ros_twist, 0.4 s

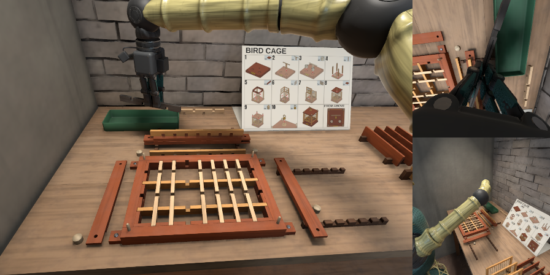R 839 162 145, -1 0 -100, 86 -51 -1, 8. Camera 190 154 450, 80 -20 -57, -21 -98 4

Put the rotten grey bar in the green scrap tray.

twist: {linear: {x: 0.190, y: 0.045, z: -0.002}, angular: {x: -0.01, y: 0.01, z: 0.84}}
gripper: {position: 0.000}
